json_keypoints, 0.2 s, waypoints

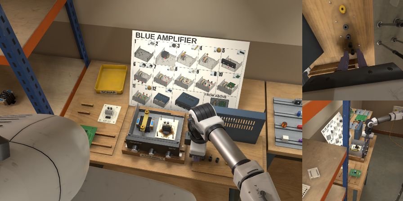R 603 -192 34, 0 1 -100, -100 -1 0, 24. Base. Camera 75 -190 961, 61 17 -77, 21 -98 -4
{"arm": {"points": [602.7, -192.9, 153.7, 624.9, -192.0, 33.7, 581.0, -192.4, 33.6]}, "base": [0.0, 0.0, 0.000]}

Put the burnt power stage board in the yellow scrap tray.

{"arm": {"points": [602.6, -192.8, 158.1, 624.9, -192.0, 38.2, 581.0, -192.4, 38.1]}}
